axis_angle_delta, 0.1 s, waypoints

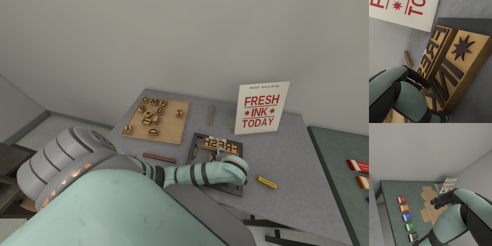R 398 -305 1459, 0 0 -100, 77 -64 0, 81, tips 13 -10 103, 18 89 104, 3 90 105. L 334 74 905, -11 33 -94, -94 -33 0, 29, tips 13 -11 105, 13 -67 105, 6 -37 53. Base. Head 35 50. Camera 72 43 1473, 50 37 -78, 58 -81 -2

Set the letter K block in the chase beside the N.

right position: 0.0 0.1 0.0; rotation: -0.67 -0.54 0.51 0.3
left position: 0.0 0.1 0.0; rotation: -0.42 -0.04 0.91 0.6; gripper: 1.4; thumb: 0.1 -1.7 -0.2; index: 0.1 1.7 -0.2; middle: 0.0 0.0 0.0
base: 0.0 0.0 0.0
head: -0.8 -0.6
